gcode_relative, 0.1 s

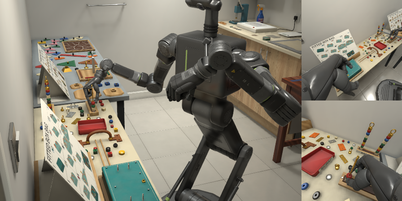R 289 -542 76, 17 36 -92, 90 -44 0, 10, tips 15 27 124, 16 59 126, 6 45 63, -10 42 56, -22 42 51. L 429 202 375, -27 -28 -92, -76 65 2, 29, tips 15 -16 124, 15 -78 125, 6 -44 74, -10 -41 66, -22 -39 59. Base. Camera 1232 872 826, -64 -65 -41, -71 70 1

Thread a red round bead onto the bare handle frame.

T1 G91 G1 X-0.1 Y-0.2 Z-0.5 A0.0 B0.0 C0.0 S11.8
T1 M100 (thumb) 0.3 -1.3 0.1
T1 M100 (index) -0.1 1.0 0.2
T2 G91 G1 X0.0 Y0.0 Z0.0 A0.0 B0.0 C0.0 S29.5
